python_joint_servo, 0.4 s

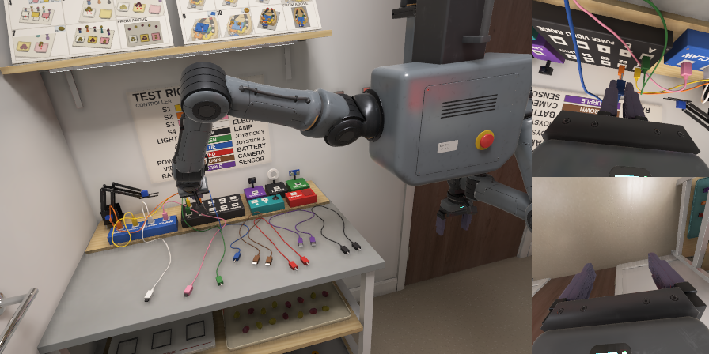R joints -46 -7 7 132 -10 -86 0, 175 -260 691, 0 0 -100, 0 100 0, 94. L joints 30 118 -83 108 13 9 96, 358 655 930, 75 1 -66, -1 100 0, 15. Torso joints 453. Base. Camera -687 553 1431, 90 -13 -41, -19 -98 -10
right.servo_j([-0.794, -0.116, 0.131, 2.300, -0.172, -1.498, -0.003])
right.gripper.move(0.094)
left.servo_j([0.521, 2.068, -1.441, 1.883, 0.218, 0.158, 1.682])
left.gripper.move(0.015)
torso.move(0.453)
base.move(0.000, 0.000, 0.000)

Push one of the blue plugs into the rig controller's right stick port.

right.servo_j([-0.795, -0.115, 0.130, 2.300, -0.172, -1.498, -0.001])
left.servo_j([0.539, 1.971, -1.528, 1.831, 0.329, 0.102, 1.648])
left.gripper.move(0.000)
